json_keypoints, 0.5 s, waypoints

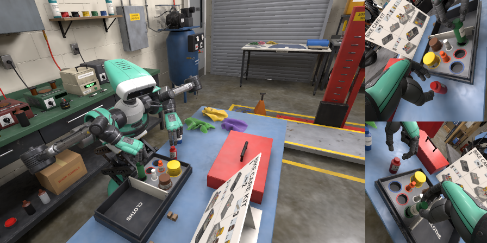R 461 -276 132, 1 3 -100, 82 57 2, 14, tips 15 31 125, 24 61 126, 6 60 125, -10 43 56, -22 42 51. L 480 -71 117, 0 0 -100, -77 64 0, 32, tips 15 -23 124, 24 -70 125, 6 -71 125, -10 -40 66, -21 -39 60. Base. Camera 986 -666 663, -51 70 -49, 82 57 -5
{"right": {"points": [460.3, -279.5, 251.5, 447.2, -286.0, 131.2, 475.2, -266.8, 131.9], "thumb": [15.1, 31.4, 124.7], "index": [24.0, 61.0, 125.7], "middle": [6.2, 59.5, 125.4], "ring": [-10.0, 43.1, 55.9], "little": [-21.8, 41.7, 50.9]}, "left": {"points": [479.5, -71.4, 236.9, 459.7, -54.4, 116.9, 500.0, -88.0, 116.9], "thumb": [15.2, -23.1, 123.9], "index": [23.9, -70.3, 125.0], "middle": [6.0, -71.0, 125.1], "ring": [-9.9, -40.1, 65.9], "little": [-21.3, -39.2, 59.6]}, "base": [0.0, 0.0, 0.000]}

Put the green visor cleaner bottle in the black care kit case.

{"right": {"points": [459.9, -279.9, 240.1, 452.5, -282.6, 119.9, 469.2, -271.2, 120.3], "thumb": [17.1, 51.2, 118.5], "index": [21.8, 49.0, 121.7], "middle": [5.9, 51.6, 122.1], "ring": [-10.2, 43.4, 55.7], "little": [-21.1, 40.8, 51.5]}, "left": {"thumb": [15.2, -23.2, 123.9], "middle": [5.9, -70.2, 125.1], "ring": [-10.0, -40.0, 65.4], "little": [-20.6, -38.5, 59.7]}, "base": [-0.2, 0.0, 0.000]}
